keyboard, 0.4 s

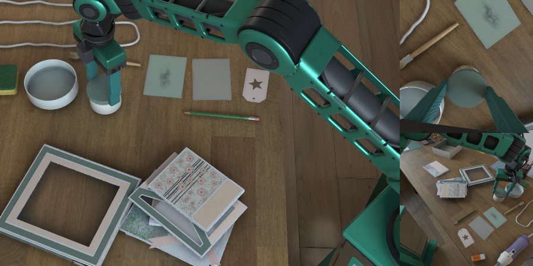R -204 1220 868, -5 100 -5, 62 0 -78, 76. Camera 1283, 1 85 52, 100 -1 0

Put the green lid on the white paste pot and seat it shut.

> a1 f5 x16
